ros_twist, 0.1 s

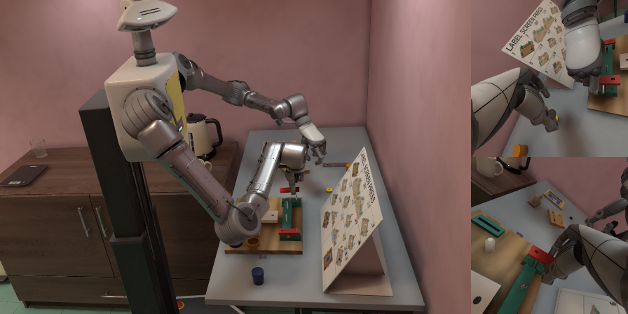R 489 68 88, 0 -1 -100, 11 99 -1, 8, tips 17 34 122, 18 69 123, 7 49 67, -11 46 60. L 576 160 151, 0 0 -100, -58 82 0, 17, tips 16 -27 122, 18 -74 123, 7 -47 80, -11 -43 71. Base. Camera 400 -1259 922, -7 89 -45, 99 3 -11

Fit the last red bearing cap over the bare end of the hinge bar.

right_twist: {linear: {x: 0.000, y: 0.007, z: -0.042}, angular: {x: 0.00, y: 0.00, z: 0.00}}
right_gripper: {position: 0.000}
right_thumb: {thumb_x: 0.000, thumb_y: 0.000, thumb_z: 0.000}
right_index: {index_x: 0.000, index_y: 0.000, index_z: 0.000}
right_middle: {middle_x: 0.000, middle_y: 0.000, middle_z: 0.000}
right_ring: {ring_x: 0.000, ring_y: 0.000, ring_z: 0.000}
left_twist: {linear: {x: -0.002, y: -0.006, z: 0.002}, angular: {x: 0.00, y: 0.00, z: 0.00}}
left_gripper: {position: 0.017}
left_thumb: {thumb_x: 0.000, thumb_y: 0.000, thumb_z: 0.000}
left_index: {index_x: 0.000, index_y: 0.000, index_z: 0.000}
left_middle: {middle_x: 0.000, middle_y: 0.000, middle_z: 0.000}
left_ring: {ring_x: 0.000, ring_y: 0.000, ring_z: 0.000}
cmd_vel: {linear: {x: 0.000, y: 0.000}, angular: {z: 0.00}}
